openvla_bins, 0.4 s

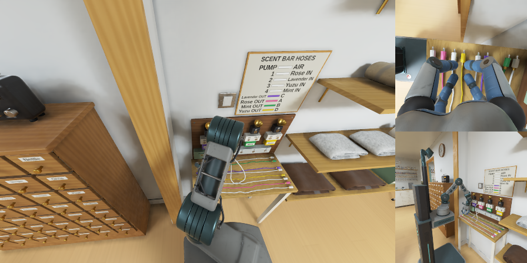R 44 292 827, -31 75 58, 52 -38 76, 27, tips 0 -23 158, 23 0 157, 0 23 157, -23 0 157. Base. Camera 810, 0 -75 -66

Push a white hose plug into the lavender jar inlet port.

128 137 117 129 140 140 43 128 128 128 128 128 128 128 128 128 128 128 128 128 128 128
